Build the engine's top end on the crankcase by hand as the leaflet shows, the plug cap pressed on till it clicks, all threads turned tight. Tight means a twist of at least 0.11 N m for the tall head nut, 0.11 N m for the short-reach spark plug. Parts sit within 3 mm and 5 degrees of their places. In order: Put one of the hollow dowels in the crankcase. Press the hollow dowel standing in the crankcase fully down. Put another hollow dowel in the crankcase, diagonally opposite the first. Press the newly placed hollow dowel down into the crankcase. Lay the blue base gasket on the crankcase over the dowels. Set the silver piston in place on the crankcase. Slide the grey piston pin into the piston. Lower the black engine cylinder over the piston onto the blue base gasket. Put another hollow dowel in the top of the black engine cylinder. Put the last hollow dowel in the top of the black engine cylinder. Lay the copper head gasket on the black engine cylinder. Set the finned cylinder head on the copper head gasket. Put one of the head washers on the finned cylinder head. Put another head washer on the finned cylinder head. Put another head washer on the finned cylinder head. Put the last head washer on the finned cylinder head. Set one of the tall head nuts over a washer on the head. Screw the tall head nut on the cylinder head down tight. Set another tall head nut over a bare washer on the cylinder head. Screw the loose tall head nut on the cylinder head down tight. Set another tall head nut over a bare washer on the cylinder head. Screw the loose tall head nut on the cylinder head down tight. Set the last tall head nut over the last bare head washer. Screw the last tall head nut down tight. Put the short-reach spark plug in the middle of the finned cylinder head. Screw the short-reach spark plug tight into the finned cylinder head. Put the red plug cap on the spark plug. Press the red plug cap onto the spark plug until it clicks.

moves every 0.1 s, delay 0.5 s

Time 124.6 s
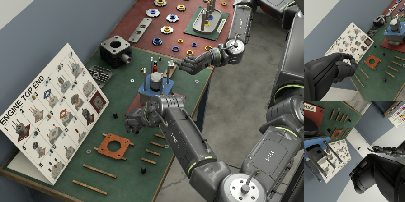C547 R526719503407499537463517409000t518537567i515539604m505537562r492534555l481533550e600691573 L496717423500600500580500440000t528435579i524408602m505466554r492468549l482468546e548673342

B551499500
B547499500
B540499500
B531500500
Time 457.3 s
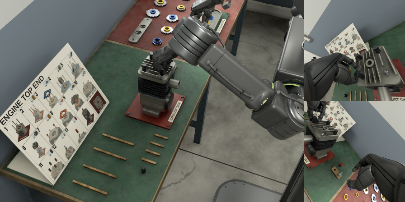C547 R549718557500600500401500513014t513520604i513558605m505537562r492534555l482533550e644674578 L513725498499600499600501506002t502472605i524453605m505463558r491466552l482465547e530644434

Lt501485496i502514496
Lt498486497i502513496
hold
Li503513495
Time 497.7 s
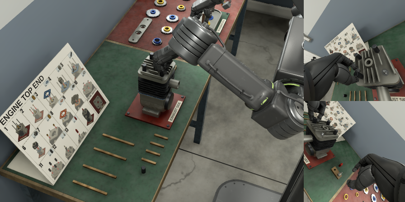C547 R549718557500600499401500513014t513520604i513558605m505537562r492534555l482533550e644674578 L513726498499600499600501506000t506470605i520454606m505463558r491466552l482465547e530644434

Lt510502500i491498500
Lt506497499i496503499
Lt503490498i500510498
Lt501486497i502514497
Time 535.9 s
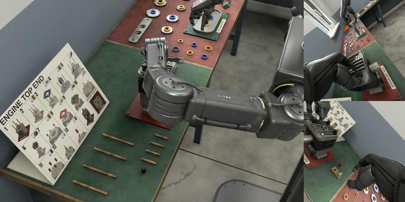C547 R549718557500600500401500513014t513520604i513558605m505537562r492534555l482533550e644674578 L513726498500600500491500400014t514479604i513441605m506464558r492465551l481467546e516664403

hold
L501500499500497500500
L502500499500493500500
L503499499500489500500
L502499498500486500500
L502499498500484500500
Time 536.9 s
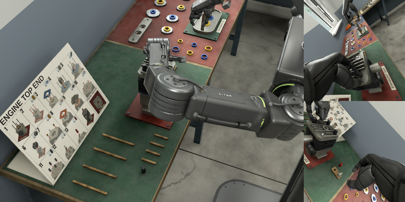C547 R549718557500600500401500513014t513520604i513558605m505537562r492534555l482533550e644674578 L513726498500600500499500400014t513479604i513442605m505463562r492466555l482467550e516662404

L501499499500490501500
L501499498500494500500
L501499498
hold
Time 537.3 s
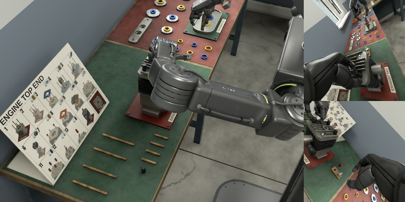C547 R549718557500600500401500513014t513520604i513558605m505537562r492534555l482533550e644674578 L513726498500600500518500402014t513479604i513442605m505463562r492466555l482467550e518656405

hold
hold
Lt500496500i500504500
L500500498
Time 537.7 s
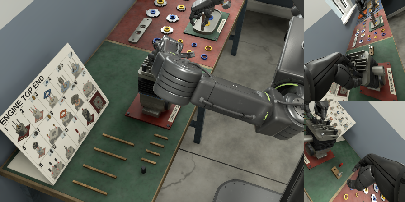C547 R549718557500600499401500513014t513520604i513558605m505537562r492534555l482533550e644673578 L513726498500600500529500404014t513479604i513442605m505463562r492466555l482467550e520651407

Li500504500
Lt500497500i500504500
L500499499t500497500i500504500
Lt500497500i500505500
Lt500497500i500499500
Lt500497501i500499500
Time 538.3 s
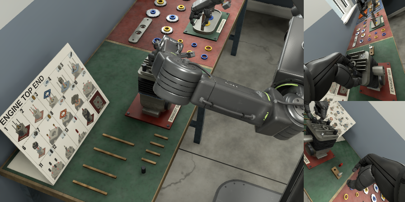C547 R549718557500600500401500513014t513520604i513558605m505537562r492534555l482533550e644674578 L513726498500600500529500404010t513476604i513444605m505463562r492466555l482467550e520651407

Lt500501500i501503499
Lt501489496i502515495m500500499r500500499l500500499
Lt502478490i504525489m500500497r500500497l501500498
Lt503471485i506531483
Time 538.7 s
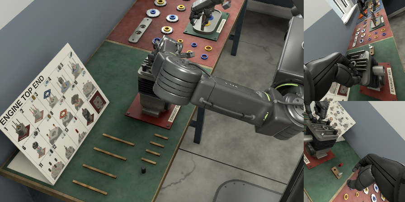C547 R549718557500600499401500513014t513520604i513558605m505537562r492534555l482533550e644674578 L513726498500600500529500404005t513473604i513448606m505463562r492466555l482467550e520651407

Li506530484m500500497l501500498
Lm500500497r500500498l501500498
Lr500500498
Lm500500497r500500498l500500498
hold
Lm500500498r500500498l500500498
Lm500500498r500500498
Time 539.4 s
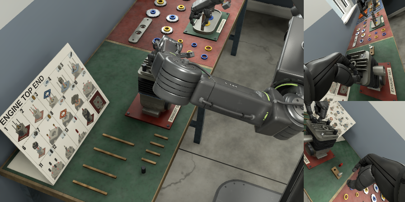C547 R549718557500600499401500513014t513520604i513558605m505537562r492534555l482533550e644674578 L513726498500600500529500404001t513470604i514450605m505463559r492466553l483467548e520652407

hold
hold
Lm500499498r500499499l500499499
hold
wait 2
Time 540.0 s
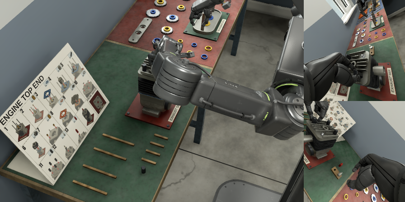C547 R549718557500600499401500513014t513520604i513558605m505537562r492534555l482533550e644674578 L513726498500600500529500404001t513470604i513450605m505463554r492466549l482467544e520652407

L501499498500506500500i506530483r500499499l500499500
L501499498500512500500
L501499498500517500500
L501499498501519500500
L501499499501520500500
L502499499501520500500
L502499499500520500500
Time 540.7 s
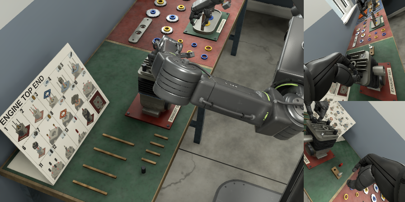C547 R549718557500600499401500513014t513520604i513558605m505537562r492534555l482533550e644674578 L513726498500600500528500404002t513470604i513450605m505462552r492465548l482466543e520652407

L502499499500519500500
L503499499500514500500t498473486r499499500l500499499e497513501
hold
L503499498
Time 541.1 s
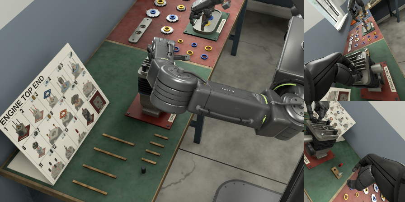C547 R549718557500600499401500513014t513520604i513558605m505537562r492534555l482533550e644674578 L513726498500600500508500400002t515470604i513450605m505462552r492465547l482465543e518657404

hold
hold
Lt496474487
L502499499500500500500
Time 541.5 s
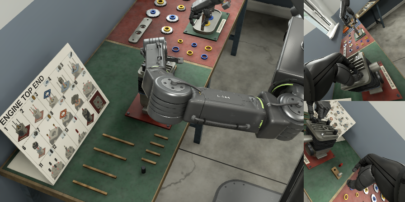C547 R549718557500600500401500513014t513520604i513558605m505537562r492534555l482533550e644674578 L513726498500600500488500401001t518470604i513450605m505462552r492464547l482465543e516664404

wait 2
Lt494473486i506531482
Lt496483493i504520491
Lt499497499i500504499
Lt500501500i500499500
Lt500501500i500499500
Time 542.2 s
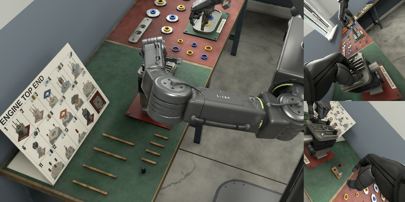C547 R549718557500600500401500513014t513520604i513558605m505537562r492534555l482533550e644674578 L513726498500600500485500401001t518470604i513450605m505462552r491464547l481464542e516664404

L501499498t500501500i500498500
Lt500502500i500498500
Lt498507500i500494500m500501502r500501502l500501502
Lt497506500m500500504r500502503l500501503
Lt496505500i500497499m500501504r501503504l500501503
Li500499500m500500505r500501505l501502504
Lm500500505l500501503
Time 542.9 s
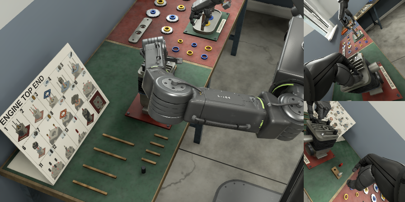C547 R549718557500600500401500513014t513520604i513558605m505537562r492534555l482533550e644674578 L513726499500600500485500401006t518473604i513447606m505462552r491464547l481464542e516664404

Lt499500500m500501504r500499503l500500501
Li500501500m500501503r500500502l500500501
Lm500500502l501500501
hold
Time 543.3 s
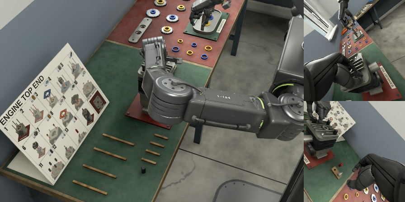C547 R549718557500600500401500513014t513520604i513558605m505537562r492534555l482533550e644674578 L513726498500600500485500401014t515479604i513442605m505462556r491466550l481465545e516664404

Lm500500501l500500501
Lt500502501i500499500l500500501
L501491498
L501481495500499500500t500501500
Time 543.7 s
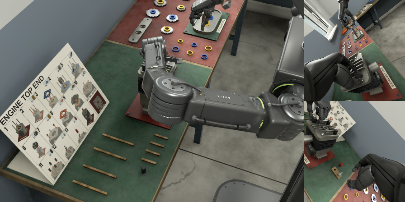C547 R549718557500600500401500513014t513520604i513558605m505537562r492534555l482533550e644674578 L513726498500600500485500401014t513479604i513442606m506463562r492466555l482467548e516664404

L498474483500494500500
L494474467500488500500
L490489453500483500500e511480457
L488508447500480500500e511488456
L488526446500478500500
L488537447500478500500
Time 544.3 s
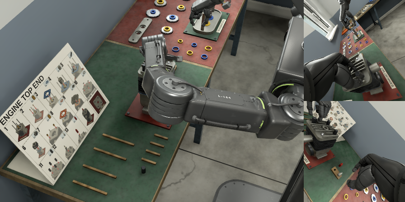C547 R549718557500600499401500513014t513520604i513558605m505537562r492534555l482533550e644674578 L513723498500600500486500401016t513481605i513441606m506464563r492466555l482467549e516663403

L489543448499478500500e507520459
L489545448499479500500e507535457
L489546448499478500500e509540457
L488546447500478500500
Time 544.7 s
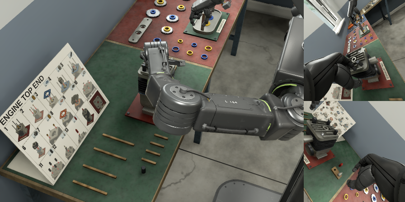C547 R549718557500600499401500513014t513520604i513558605m505537562r492534555l482533550e644674578 L509720484500600500505500400016t513481604i513441606m506464563r492466555l482467549e519658391

L488546448500478500500
L488546448500478500500
L489546448499478500500
L488546448499478501500
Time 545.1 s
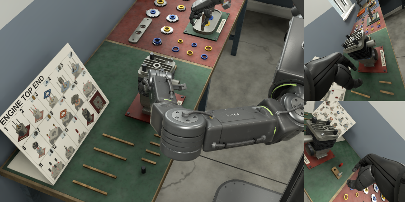C547 R549718557500600499401500513014t513520604i513558605m505537562r492534555l482533550e644674578 L506732469500600500526500404016t513481604i513441606m506464563r492466555l482467549e522663377

L489545450499479501500
L489543454499481501500
L492538465500485501500
L496531478
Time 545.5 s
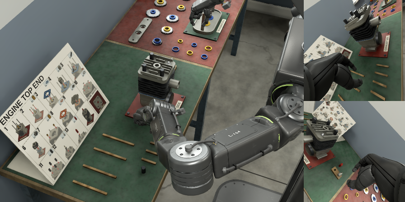C547 R549718557500600500401500513014t513520604i513558605m505537562r492534555l482533550e644674578 L501750450501600500552500415016t513481604i513441606m506464563r492466555l482467549e527675363

L499521489500496500500e499507502
hold
hold
hold
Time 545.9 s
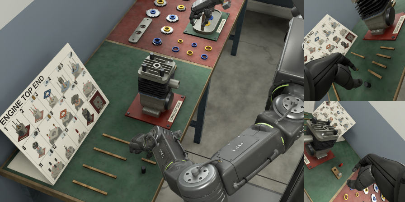C547 R549718557500600500401500513014t513520604i513558605m505537562r492534555l482533550e644674578 L498763436500600500569500427016t513481604i513441606m506464563r492466555l482467549e533684355

hold
hold
hold
L501500500
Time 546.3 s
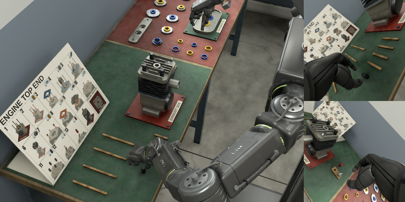C547 R549718557500600500401500513014t513520604i513558605m505537562r492534555l482533550e644674578 L497771430500600500574500433016t513481604i513441606m506464563r492466555l482467549e534687354

L501500501
hold
hold
hold
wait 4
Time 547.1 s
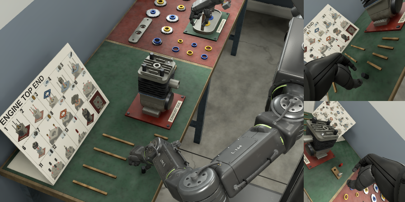C547 R549718557500600500401500513014t513520604i513558605m505537562r492534555l482533550e644674578 L497772430500600500574500433016t513481604i513441606m506464563r492466555l482467549e534687354

hold
L502508502500499500500
L504516504
L504521504
L503521502
L502514500
hold
L501502500
L501500500500500501500
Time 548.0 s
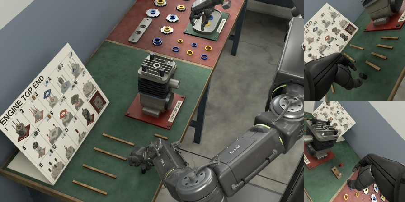C547 R549718557500600500401500513014t513520604i513558605m505537562r492534555l482533550e644674578 L497775431500600500575500434016t513481604i513441606m506464563r492466555l482467549e533688355

hold
hold
hold
Lt500495500i500506500
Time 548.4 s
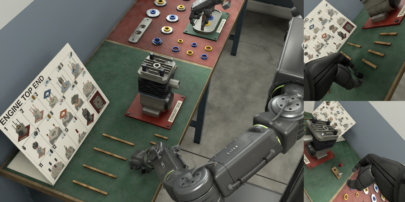C547 R549718557500600500401500513014t513520604i513558605m505537562r492534555l482533550e644674578 L497779432500600500575500434016t513481604i513441606m506464563r492466555l482467549e532692357

hold
Li500506500
Lt499496500i500506500
Li500506500
Lt500496500i501506500
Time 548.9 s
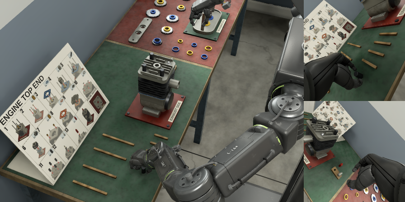C547 R549718557500600500401500513014t513520604i513558605m505537562r492534555l482533550e644674578 L497779432500600500575500434016t513481604i513441606m506464563r492466555l482467549e532692357

Lt500498500i500502499
L501500499t501496499i501506498m500500499
Lt501491497i502510496m500500497r500500498l501500499
Lt501489497i502512496l501500498
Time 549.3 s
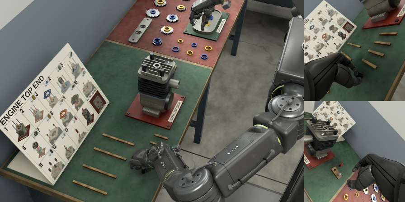C547 R549718557500600500401500513014t513520604i513558605m505537562r492534555l482533550e644674578 L497779432500600500575500434007t513476604i513448606m506464563r492466555l482467549e532692357

Lt501489497m500500497r500500497
Lm500500497l500500498
Lr500500498l500500498
Lm500500497r500500498
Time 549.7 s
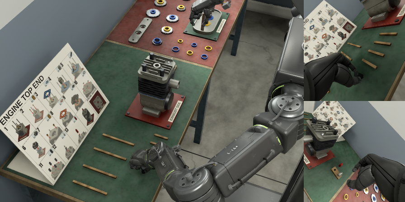C547 R549718557500600500401500513014t513520604i513558605m505537562r492534555l482533550e644674578 L497779432500600500575500434005t513474605i513451606m506463562r492466555l482467549e532692357

hold
Lm500500497r500500498l500500498
L501498500
L501489501
